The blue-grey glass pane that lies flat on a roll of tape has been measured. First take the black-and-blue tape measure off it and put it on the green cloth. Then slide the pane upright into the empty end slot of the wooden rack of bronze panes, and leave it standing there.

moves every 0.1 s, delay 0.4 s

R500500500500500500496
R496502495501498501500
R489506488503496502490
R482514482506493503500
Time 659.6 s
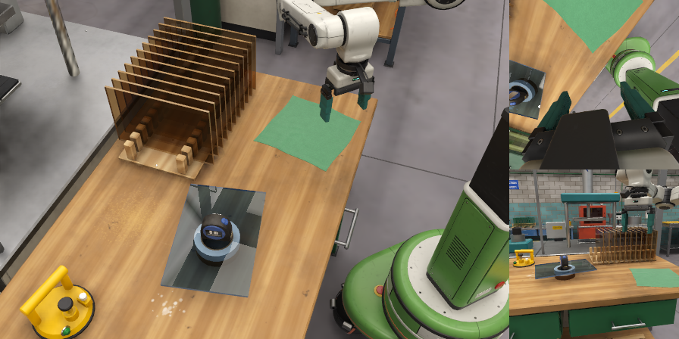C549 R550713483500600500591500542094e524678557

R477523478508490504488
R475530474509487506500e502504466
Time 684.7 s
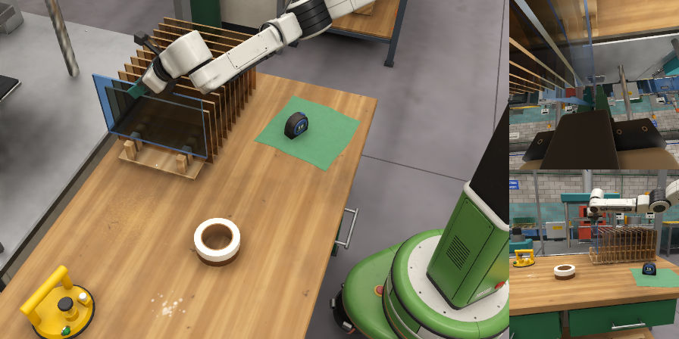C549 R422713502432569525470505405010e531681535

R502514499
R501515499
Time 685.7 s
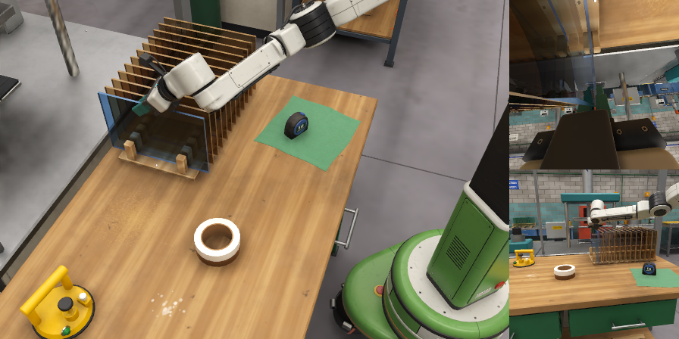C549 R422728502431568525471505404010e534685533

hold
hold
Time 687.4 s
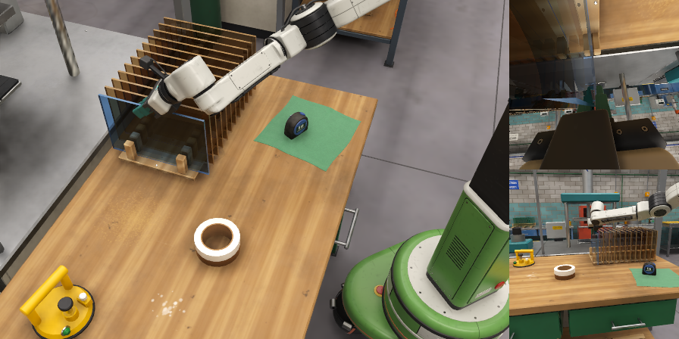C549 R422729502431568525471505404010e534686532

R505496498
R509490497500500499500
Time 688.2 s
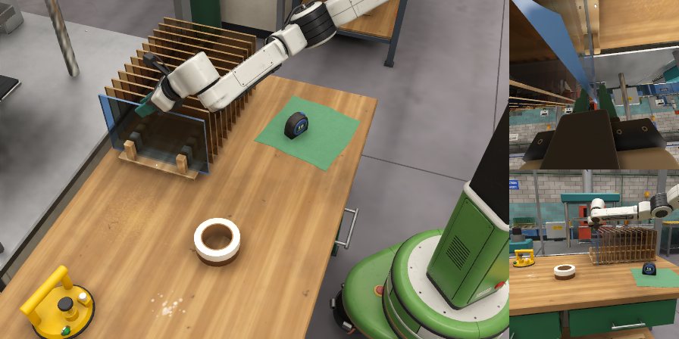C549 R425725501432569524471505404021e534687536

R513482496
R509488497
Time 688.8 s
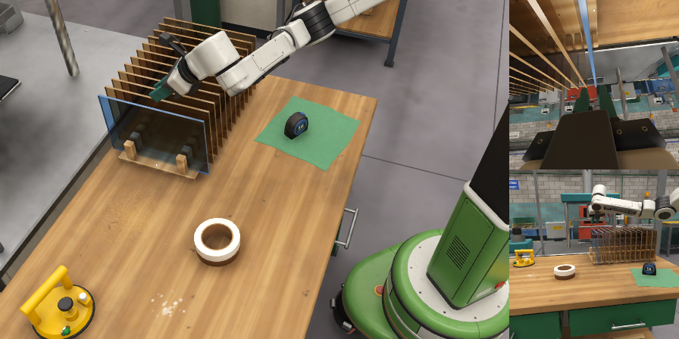C549 R437709497432569524471505404021e535689541

hold
hold
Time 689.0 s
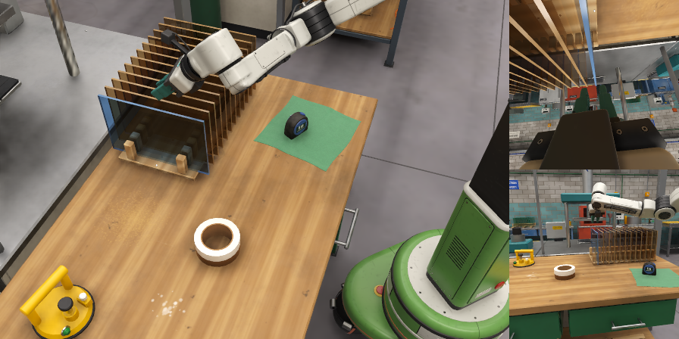C549 R438708497432569524471505404021e535689541

hold
hold
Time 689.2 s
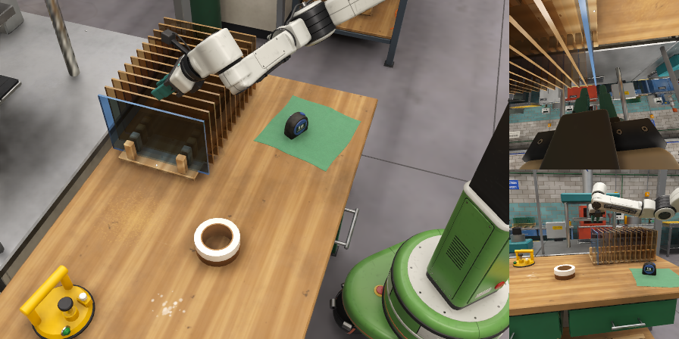C549 R438708496432569525471505404021e535689541

hold
hold
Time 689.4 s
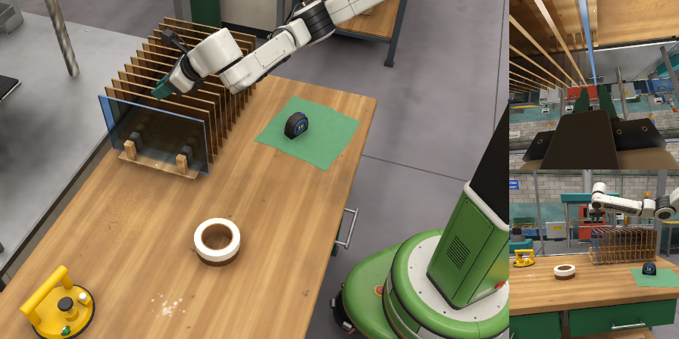C549 R438708497432569525471505404021e535689541

hold
hold
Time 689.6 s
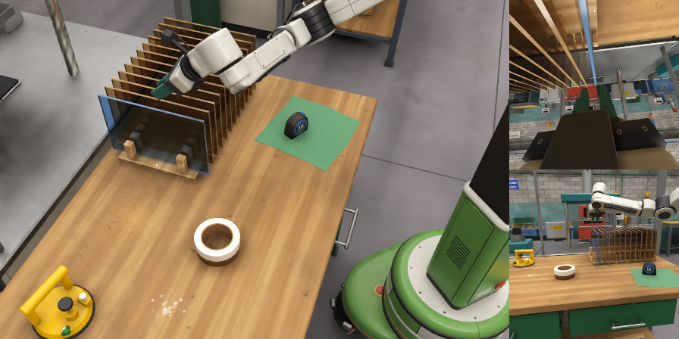C549 R438708497432569525471505404021e535689541

hold
hold
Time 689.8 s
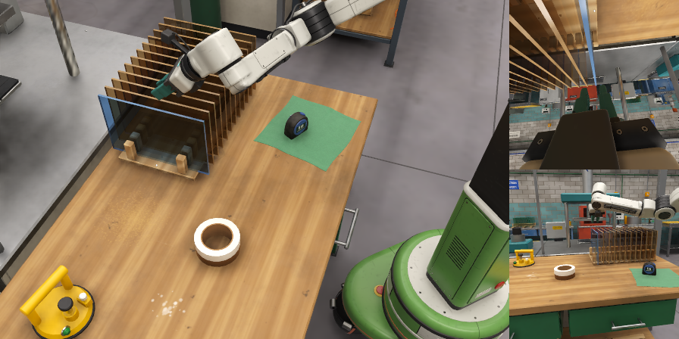C549 R438708497432569525471505404021e535689541

done
